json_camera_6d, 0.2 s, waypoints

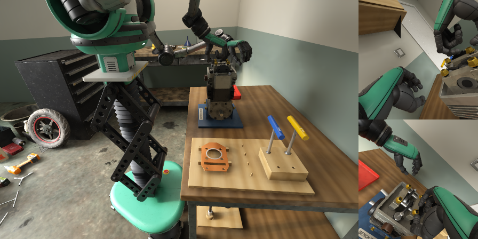R 175 -258 782, 10 86 51, 99 -8 -7, 11, tips 18 29 106, 18 66 108, 6 44 74, -10 40 66, -21 39 60. L 313 -291 849, 32 95 -4, -32 15 94, 16, tips 15 -31 124, 21 -62 125, 4 -62 125, -12 -63 122, -28 -65 109. Base. Camera 1242, -6 -86 -51
{"right": {"position": [0.175, -0.258, 0.782], "rotation": [0.019, -0.510, 0.860, 0.995, -0.076, -0.067], "gripper": 0.011, "thumb": [0.018, 0.029, 0.106], "index": [0.018, 0.066, 0.108], "middle": [0.006, 0.044, 0.074], "ring": [-0.010, 0.040, 0.066], "little": [-0.021, 0.039, 0.060]}, "left": {"position": [0.313, -0.291, 0.849], "rotation": [-0.893, 0.286, -0.349, -0.318, 0.148, 0.936], "gripper": 0.016, "thumb": [0.015, -0.031, 0.124], "index": [0.021, -0.062, 0.125], "middle": [0.004, -0.062, 0.125], "ring": [-0.012, -0.063, 0.122], "little": [-0.028, -0.065, 0.109]}, "base": [0.000, 0.000, 0.000]}

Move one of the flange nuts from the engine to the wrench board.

{"right": {"position": [0.175, -0.257, 0.782], "rotation": [0.017, -0.511, 0.859, 0.995, -0.077, -0.065], "gripper": 0.011, "thumb": [0.017, 0.029, 0.106], "index": [0.017, 0.066, 0.108], "middle": [0.006, 0.044, 0.074], "ring": [-0.010, 0.040, 0.066], "little": [-0.021, 0.039, 0.059]}, "left": {"position": [0.313, -0.292, 0.849], "rotation": [-0.893, 0.287, -0.348, -0.318, 0.148, 0.937], "gripper": 0.016, "thumb": [0.015, -0.031, 0.124], "index": [0.021, -0.062, 0.125], "middle": [0.004, -0.062, 0.125], "ring": [-0.012, -0.062, 0.122], "little": [-0.028, -0.064, 0.109]}, "base": [0.000, 0.000, 0.000]}
